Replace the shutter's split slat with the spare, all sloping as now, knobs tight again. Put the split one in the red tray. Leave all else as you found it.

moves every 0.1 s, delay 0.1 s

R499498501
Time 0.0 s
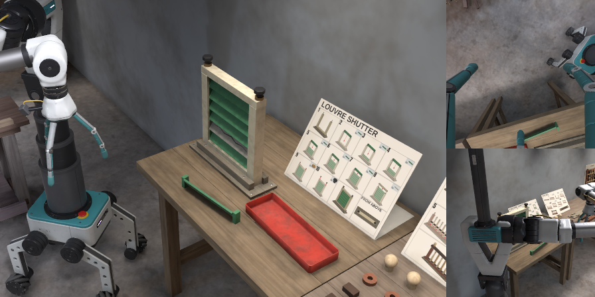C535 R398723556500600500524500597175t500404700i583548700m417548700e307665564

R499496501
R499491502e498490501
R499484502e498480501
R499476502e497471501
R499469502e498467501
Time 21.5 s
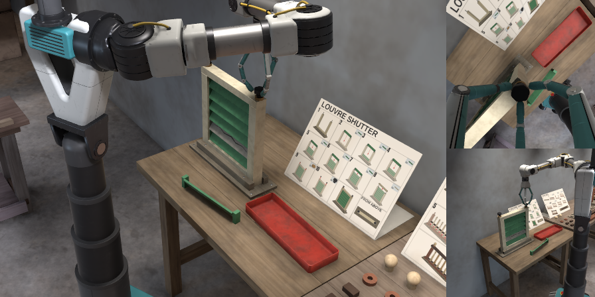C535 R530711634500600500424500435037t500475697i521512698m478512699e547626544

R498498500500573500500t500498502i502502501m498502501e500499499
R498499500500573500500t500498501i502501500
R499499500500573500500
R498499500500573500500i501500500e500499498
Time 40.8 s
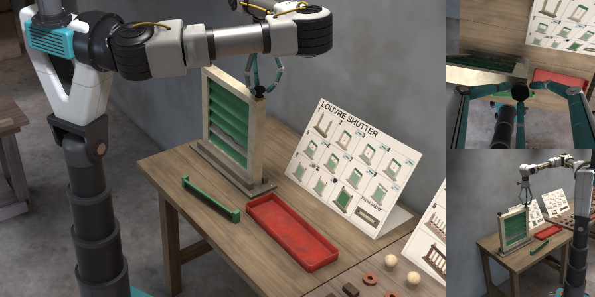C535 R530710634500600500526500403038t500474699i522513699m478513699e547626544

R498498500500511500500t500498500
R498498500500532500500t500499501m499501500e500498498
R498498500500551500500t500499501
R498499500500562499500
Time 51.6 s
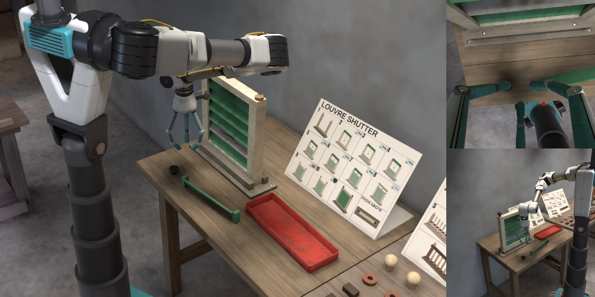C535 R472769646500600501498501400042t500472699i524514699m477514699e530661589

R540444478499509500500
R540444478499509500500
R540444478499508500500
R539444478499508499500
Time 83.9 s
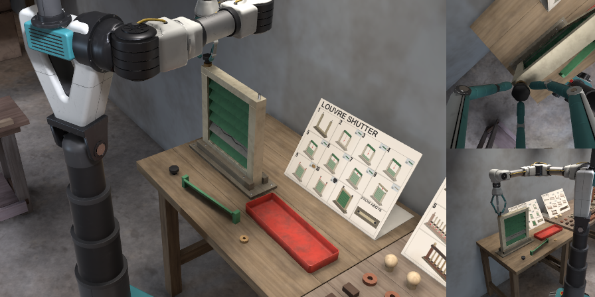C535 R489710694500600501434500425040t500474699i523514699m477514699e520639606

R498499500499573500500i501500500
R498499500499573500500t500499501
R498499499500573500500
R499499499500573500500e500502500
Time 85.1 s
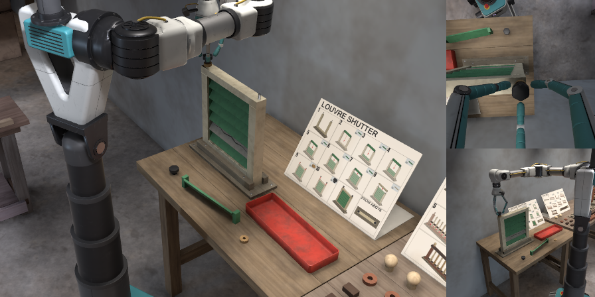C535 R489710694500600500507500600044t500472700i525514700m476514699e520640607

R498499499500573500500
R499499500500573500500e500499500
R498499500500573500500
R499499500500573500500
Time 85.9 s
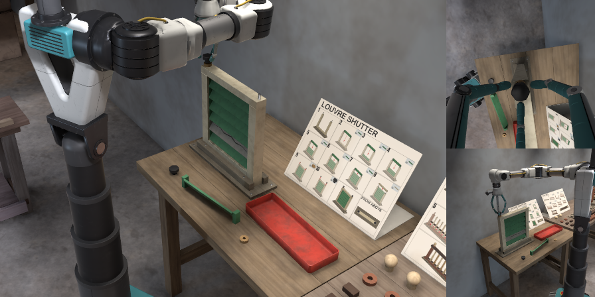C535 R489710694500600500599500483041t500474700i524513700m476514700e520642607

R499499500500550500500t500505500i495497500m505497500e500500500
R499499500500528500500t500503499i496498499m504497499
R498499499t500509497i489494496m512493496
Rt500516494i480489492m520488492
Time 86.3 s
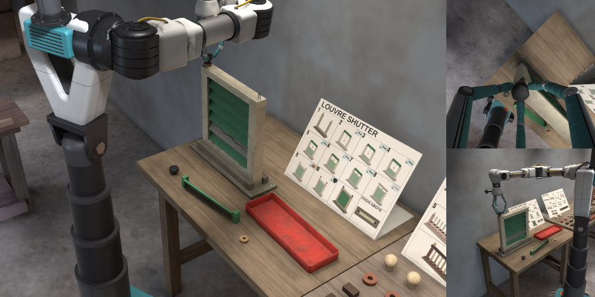C535 R489710694500600500576500435031t500478700i519510700m481512700e520643607

Rt500520493i476487490m524485490
hold
R499498499500488500500t500518495
R499498499500465500500
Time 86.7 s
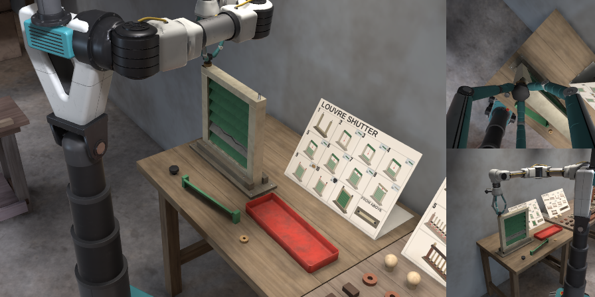C535 R489710694500600500576500434028t500480698i518510699m482511699e520642607

R499498499500445500500
R498498499500433500500
R499498499501429500500e501495500
R499498499501427500500
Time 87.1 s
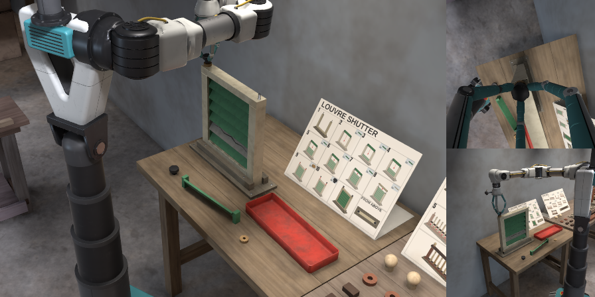C535 R489710694499600500599500488028t500480699i517510699m482511699e520643607

R499498499501427500500
R499498499500427499500
R499498499500427499500
R499498499500426499500e499497501
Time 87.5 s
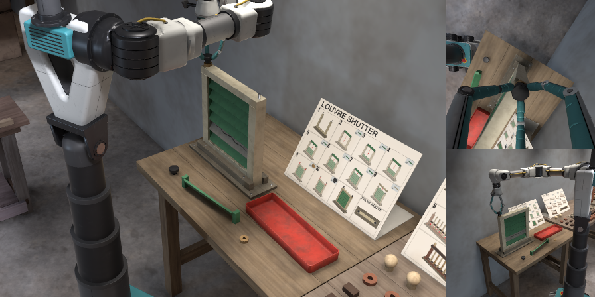C535 R489710694500600500576500565028t500479699i517510699m482510699e520641607

R499498499500426500500
R499498499500427500500
R499498500500427500500e500498499
R500498500500427500500
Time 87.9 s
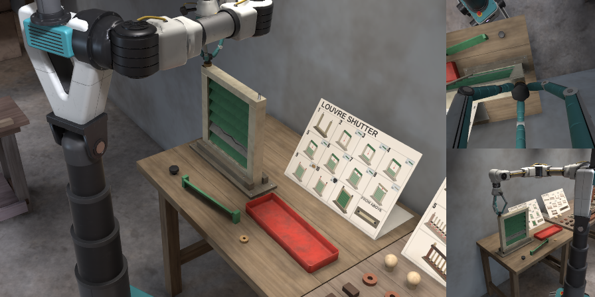C535 R488710694500600500503500600028t500480699i517510699m482511699e520641607

R499498500500427500500
R499498500500427500500e499498501
R499499500500427500500
R499498500501426500500e500497501
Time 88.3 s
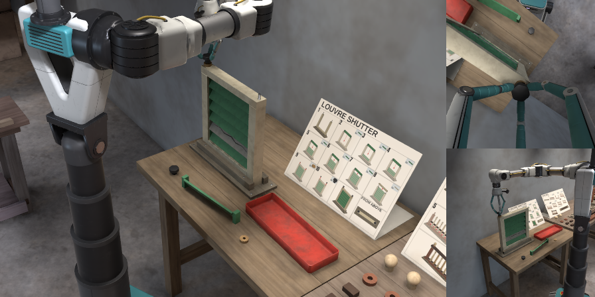C535 R489710694500600500428500569028t500480699i518510699m482511699e520640607

R499499500501426500500i478486491
R499499500501427500500
R499499500500427500500e499498501
R499499500500427499500
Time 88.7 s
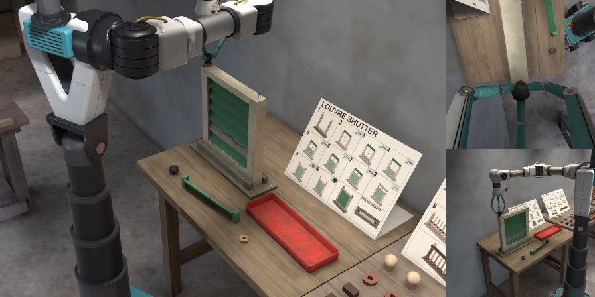C535 R489710694499600500400499493028t500480699i518510699m482511699e520640606

R499499500500427499500
R498499500500427500500e500498499
R499499500500426500500
R499499500500426500500
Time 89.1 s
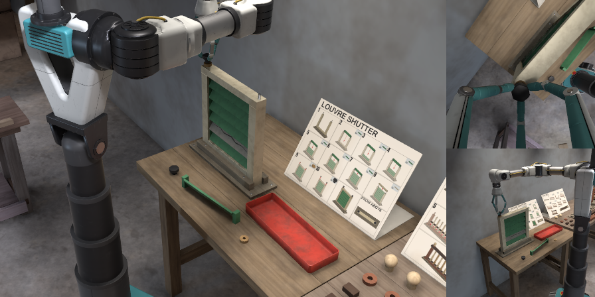C535 R489710694500600500438500422028t500480699i517510699m482511699e520639607

R498499500500427500500e500499499
R498499500500427500500
R498498499500439500500t500509497i489492496m512493496
R498498499500461500500t500501500i500500501m500500501
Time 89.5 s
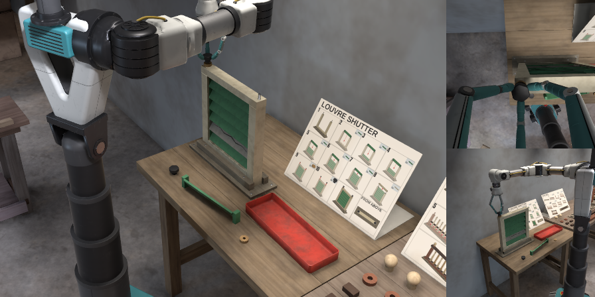C535 R489710694500600500516500401028t500480699i517510699m482511699e520638607

Rt500499500i501501500m499501500
Rt500499500i501501500m499501500
Rt500498499i502500499m499501499
Rt500498500i502501500m498501500
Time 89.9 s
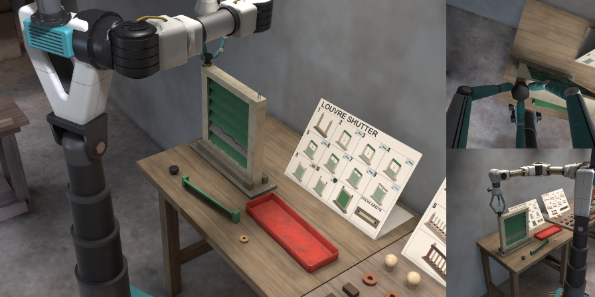C535 R489709694500600500539500408033t500477699i519512699m480512699e520638607

Rt500495500i504502500m496502500
Rt500496501i504502500
Ri503502500
R499499500
R499499500501511500500t500499500
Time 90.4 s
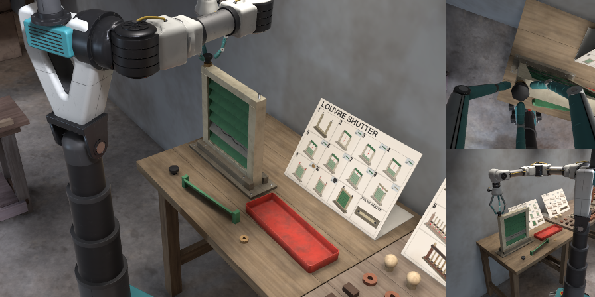C535 R489709694500600500539500408042t500472699i524514699m476514699e520638607

R499499500500532500500e500500500
R498499499500551500500
R498498499500562500500
R498498499500566500500e500499501
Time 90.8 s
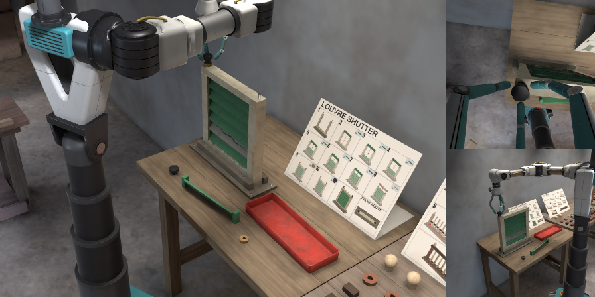C535 R489710694500600500512500401043t500472699i524514699m476514699e520638607

R499499499500567500500
R499499500500568500500
R498499500500568500500
R498499500499568500500e499500500
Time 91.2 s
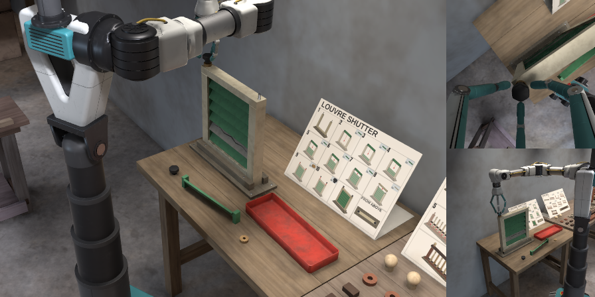C535 R489709694500600501441500419043t500471699i524514699m476514699e520639606

R498499499499568500500
R498499499499568500500
R498499499500567500500
R498499500500567500500
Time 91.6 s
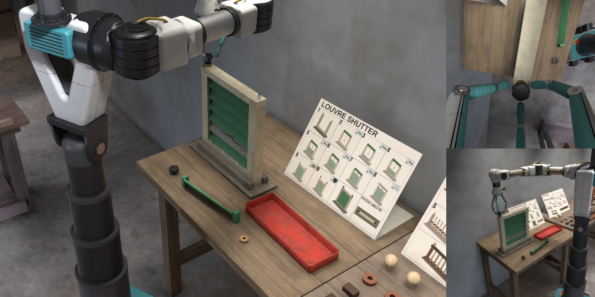C535 R489709694500600500401500484043t500471699i524514699m476514699e520639607

R499499500500567500500e500501500
R499499500500568500500
R499499500500568500500
R498499499500568500500t500505500i496498500m504497500
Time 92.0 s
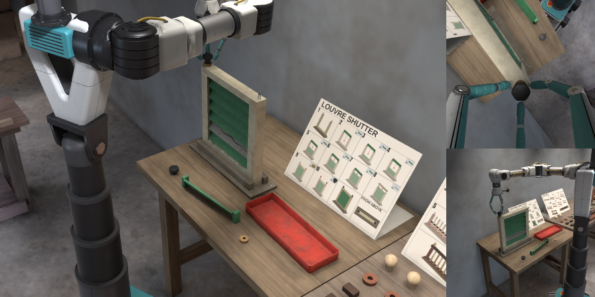C535 R489709694500600500418499557043t500471699i524514699m476514699e520639607

R498499499500568500500e499501502
R498499499499556500500i497498500m504498500
R498498500500536500500t500505500i497498500m504498500
Ri497498500
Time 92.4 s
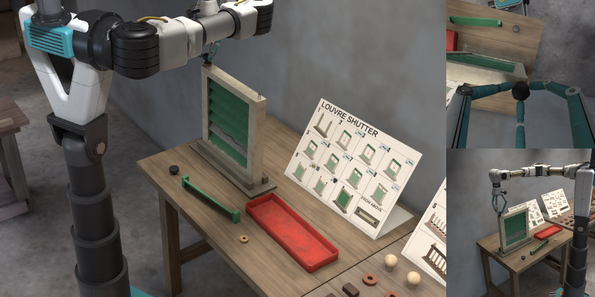C535 R489710694500600500479500598034t500476699i520512699m480511699e520640607

Rt500504498i494497498m506496498
R499499499500501500500t500511496i485492495m514491495
Rt500518494i476487491m522486491
Rt500519494i476487491m522486491
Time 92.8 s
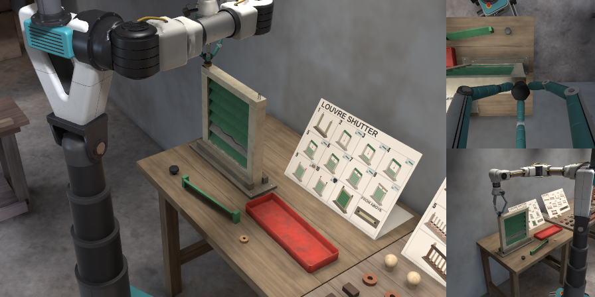C535 R489710694500600500493500600031t500478699i519511699m482511699e520640607

Rt500518494
hold
R498497500
R498496500500488500500t500517495
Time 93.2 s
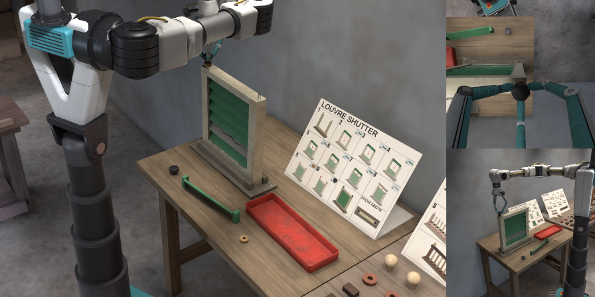C535 R489710694500600500493500600029t500479698i519511699m483511699e520640607

R498496500500466500500
R499496500500446500500
R499496499500434499500e500495500
R499497499500429499500
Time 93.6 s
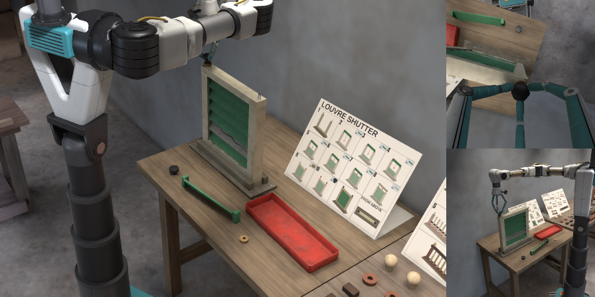C535 R489709694499600500455500590029t500479698i517511699m482509699e520640607

R499497499500428500500i479486491m523488491
R499497500500428500500
R499497500500428500500e500498499
R499497500501427500500
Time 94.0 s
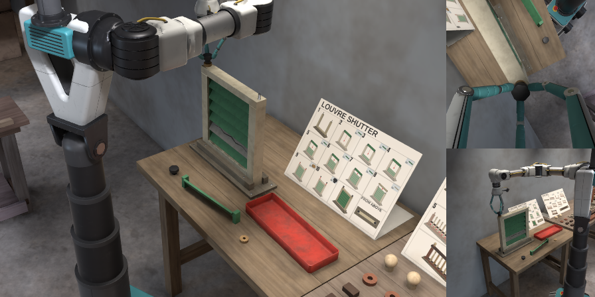C535 R489709694500600500404500529029t500480698i518511699m482510699e520639607

R499497500501427500500
R499497500500427500500t500516495i479484491m524488491e500496499
R499497500500428499500
R499497500500428499500
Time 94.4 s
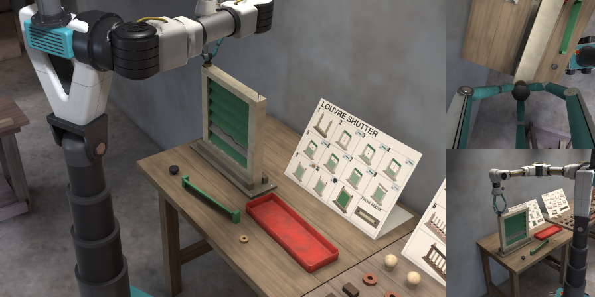C535 R489709694499600500414499449029t500480698i518511699m482510699e520639607

R499497499501428499500
R499498499500427500500e500500499
R499500499500427500500
R499499500500440500500
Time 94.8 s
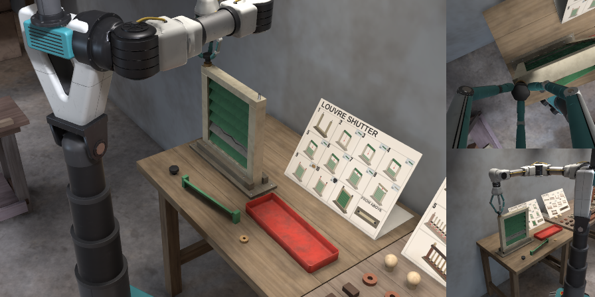C535 R489709694500600500479500402029t500479698i518511699m482511699e520638607

R498498499500462500500
hold
hold
hold
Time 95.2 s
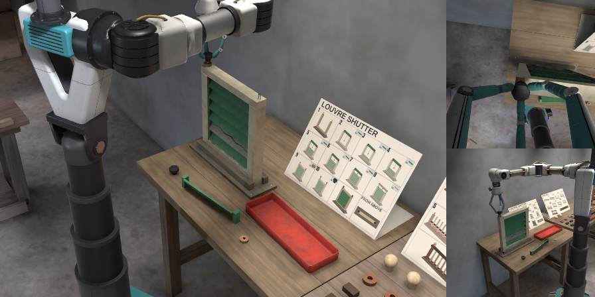C535 R489709694500600500522500402029t500479698i518510699m483511699e520638607

hold
R498498500
Ri478486491m523487491
R498497500
R498494499
R498488497
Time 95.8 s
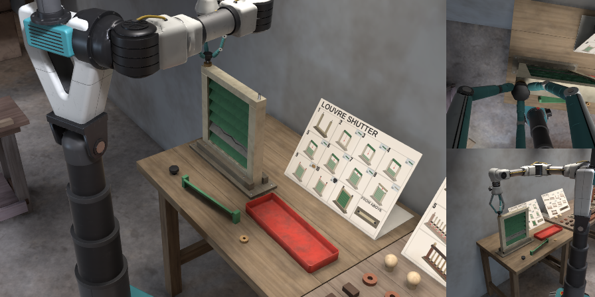C535 R489708694500600500522500402029t500479698i518511699m482510699e520638607

R500481488500501500500
R502478476500503500500e517488483
R505490459500505500500e527495469
R507507445500507500500e534502458
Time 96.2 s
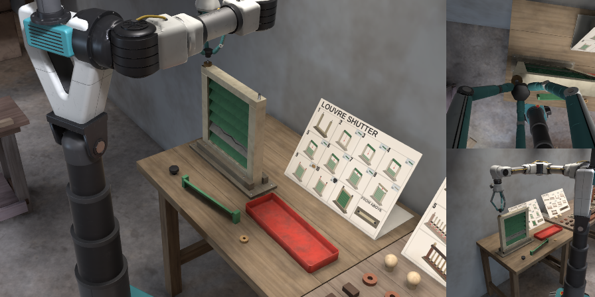C535 R489703689500600500520500402029t500479698i518511699m482510699e522636604

R507522436500509500500
R508528434499509500500
R508530435499509500500
R510532436499509500500
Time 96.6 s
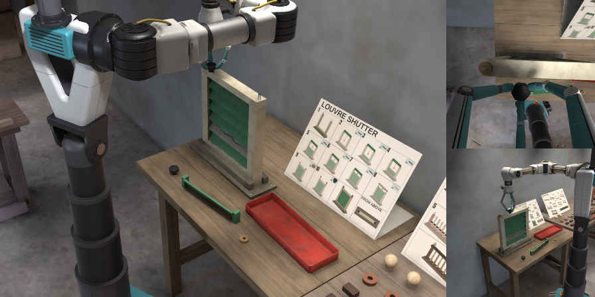C535 R492709669500600501511501401029t500479698i518511699m482510699e534638589

R511534436499510500500
R513535438499510500500
R514536439499509500500
R515538440499509501500
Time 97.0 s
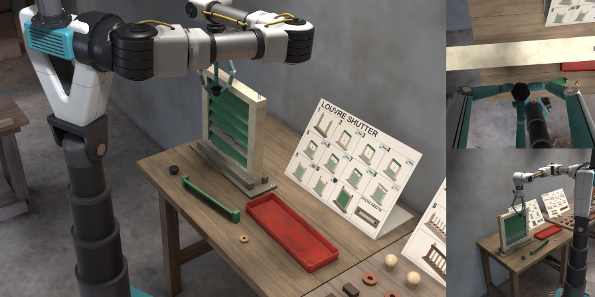C535 R497721648500600501500501400029t500479698i518511699m482510699e542644571

R516538441499509500500
R517539441499509500500m523486490
R517539441500509500500e505509437
R517540442500509500500
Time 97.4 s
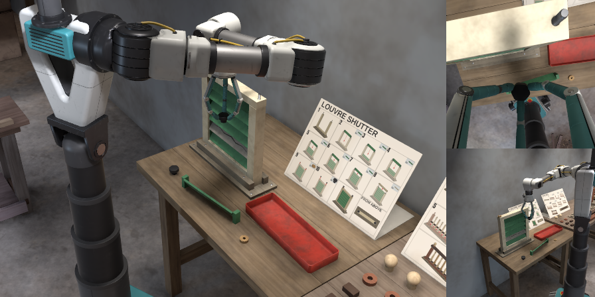C535 R503734629500600500489500401029t500479698i518511699m482510699e546649552

R517540442500510500500
R517540441500509500500
R518540442500509500500
R518539441500509500500
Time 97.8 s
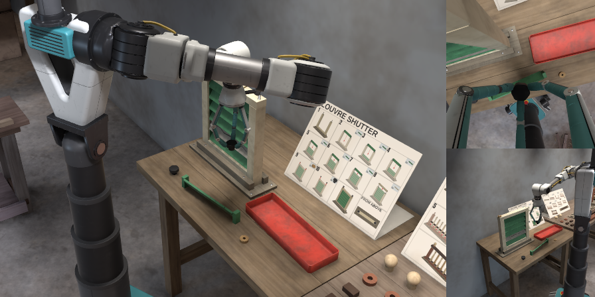C535 R509748610500600500479500402028t500479698i518511699m482510699e546652532

R518539442500509499500
R517539442500509499500
R517539442500509499500
R517540441500510500500
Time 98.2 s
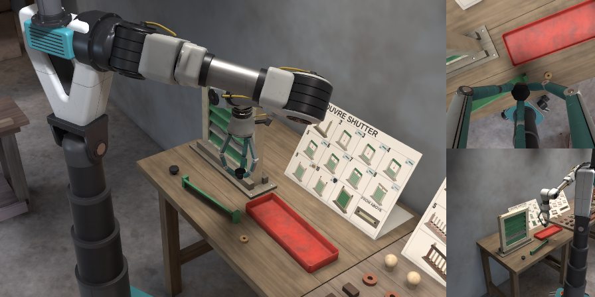C535 R515761591500600500469500405028t500479698i518511699m482510699e543651514

R518539441500510500500
R518540441500509500500
R518539442500509500500
R518540442500509499500
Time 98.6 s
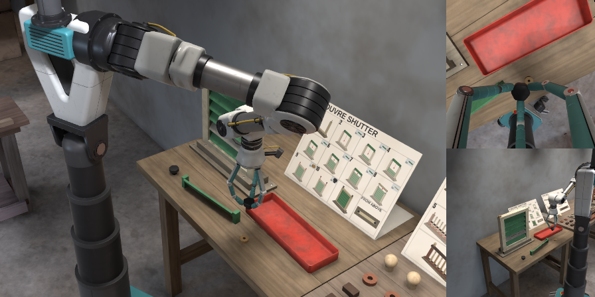C535 R521775572499600500458500409029t500479698i518511699m482510699e539648501

R517541445500509499500
R515543451500508499500
R510543465
R505541480500503500500
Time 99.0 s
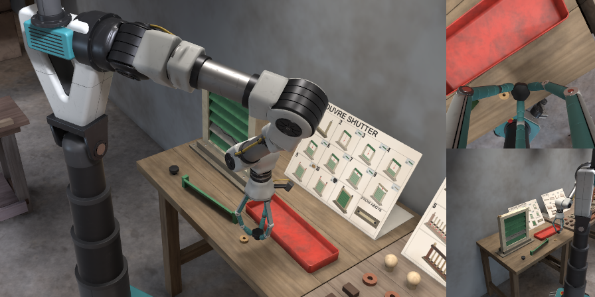C535 R527789554500600500450500414029t500479698i518511699m482510699e537647496

R501532492
R499522497t500512497i483489493m517490493
R498512499t500504499i494496498m506497498
Rt500499500i501500500m499500500
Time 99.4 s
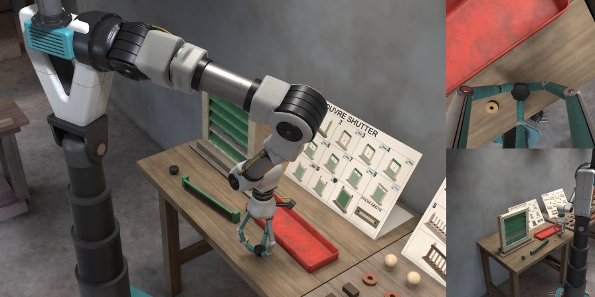C535 R528800551500600500448500415029t500479699i518511699m482510699e537652499

Rt500499500i501501500m499501500
Rt500498500i501501500m499501500
Rt500498500i502501500m498501500
R499499500t500494500i505503500m494503500
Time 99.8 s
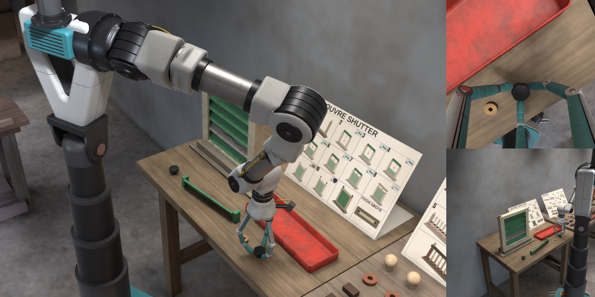C535 R528801551500600500448500414034t500477699i520512699m480511699e538653499

Rt500492500i507504500m492504500
hold
Rm497502500
hold
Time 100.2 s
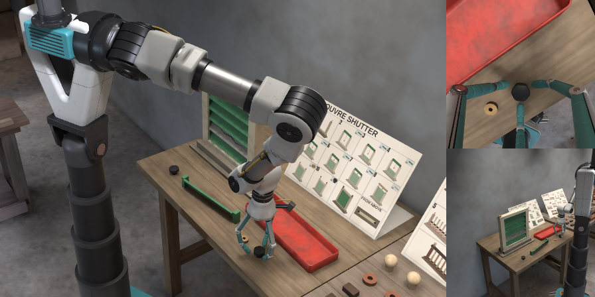C535 R528801551500600500448500414050t500468699i527516699m472516699e538653500

Rt500499501
hold
Ri501500500
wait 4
R499499500
hold
hold
R499497500
R499494500
R499488500
R499479501t500503500i498499501m502499501
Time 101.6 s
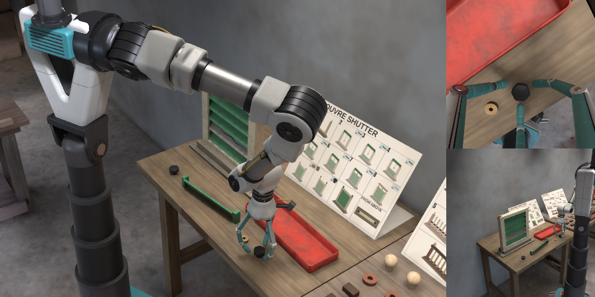C535 R529800551500600500448500415052t500467700i528516699m472516699e538653499

R500463505t500503499i498499500m502499500
R501447509t500509498i490494498m510494498
R503438518t500501500i499499500m501499500
R505434527t500507499i491495498m509495498
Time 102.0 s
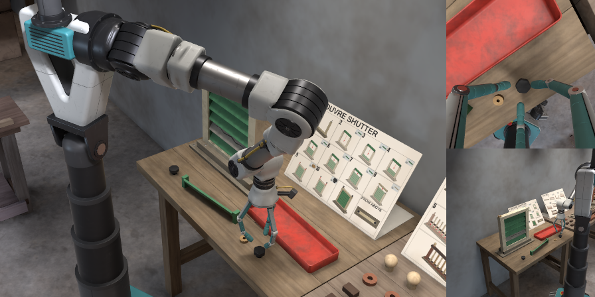C535 R529788553500600500448500415039t500474698i522513698m478512698e536647495

R507435533t500498501i503502501m497502501
R508436536
R508436537t500496501
R508436538
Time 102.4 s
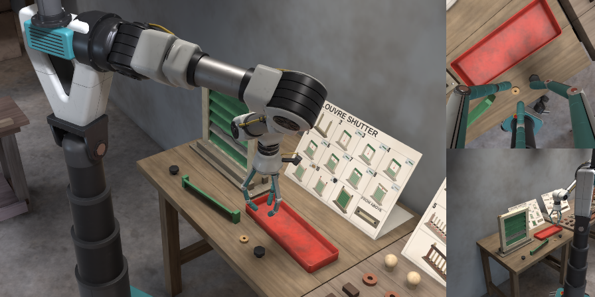C535 R532767564500600500448500415041t500473699i524514699m477513699e534639490

R508436538
R508436538
R508436538
R508436538
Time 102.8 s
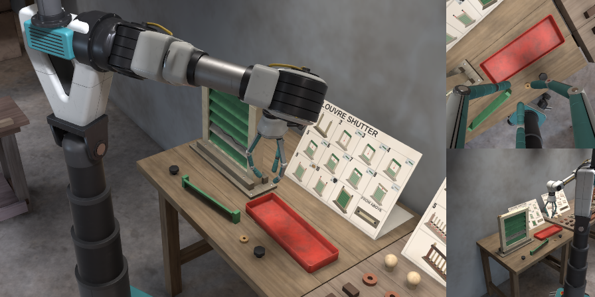C535 R535746576500600500448500415043t500472699i524514699m476514699e535638491

R508436538
R508436538
R507437539
R505439541
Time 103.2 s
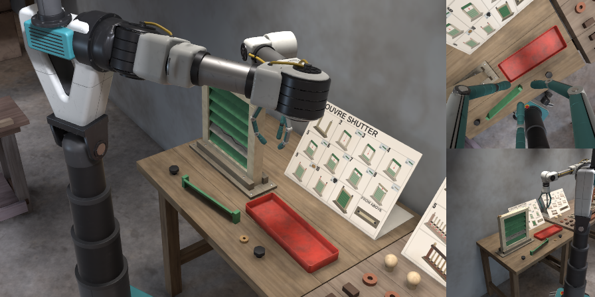C535 R539725589500600500448500414043t500472699i524514699m476514699e538638497

R500443546
R495448551
R487457557500500500500e517490556
R480466561e514488562
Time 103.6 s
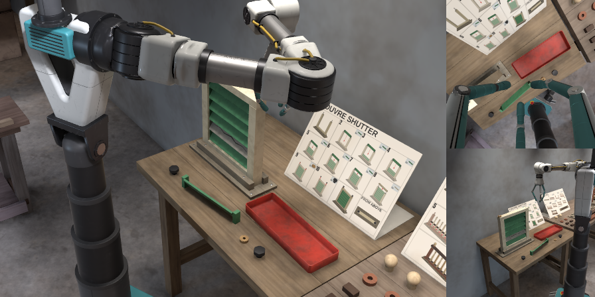C535 R539707604500600500448500414043t500472699i524514699m476514699e543640510

R472476564
R466486566
R463496564
R461501563
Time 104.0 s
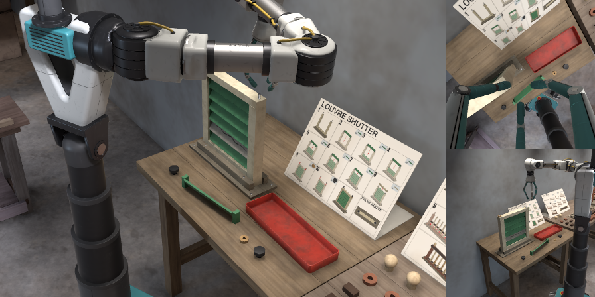C535 R531700625500600500448500414043t500472699i524514699m476514699e548638533

R460504562e494502566
R459505562
R459505562
R459505562
